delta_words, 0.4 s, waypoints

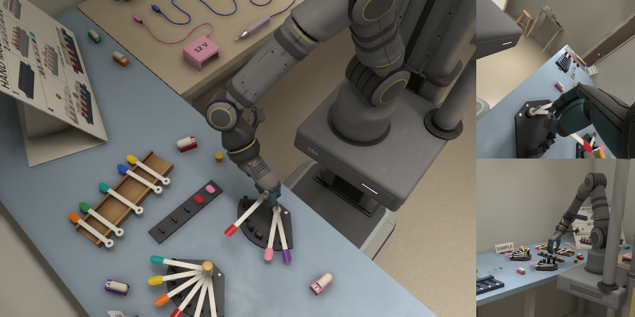R 67 830 437, 4 100 -2, 62 -5 -78, 12, tips 13 27 104, 17 51 105, 3 51 105. Base. Camera 1717, 1 84 54, 100 -1 0

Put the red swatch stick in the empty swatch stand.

R right 28 down 4 near 2 ccw 9 close 12t501506498i500497499m500498499 B500500500
